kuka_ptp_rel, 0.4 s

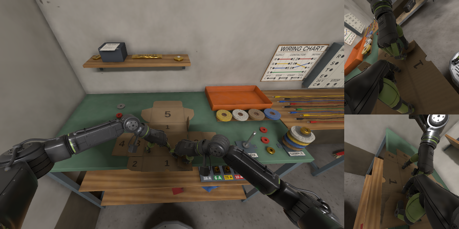R joints 22 35 -42 113 55 -58 -16, 401 -52 14, 6 15 -99, 45 88 16, 9, tips 17 30 106, 18 65 108, 6 44 75, -10 40 66, -21 39 60. L joints 63 33 -82 90 91 -51 -42, 453 40 15, 2 -1 -100, -3 100 -1, 65, tips 15 9 123, 15 -99 126, 6 -44 74, -10 -40 66, -21 -39 60. Torso joints 471. Base. Camera 102 -3 594, 72 -3 -69, -5 -100 0

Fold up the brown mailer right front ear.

R: PTP_REL {A1 1.02, A2 0.05, A3 -0.22, A4 0.48, A5 -0.44, A6 -1.85, A7 1.06}
R: GRIP(12.1)
R: SET_thumb({thumb_x 0.0, thumb_y -1.4, thumb_z 0.3})
L: GRIP(62.3)
L: SET_index({index_x 0.0, index_y -1.0, index_z 0.0})
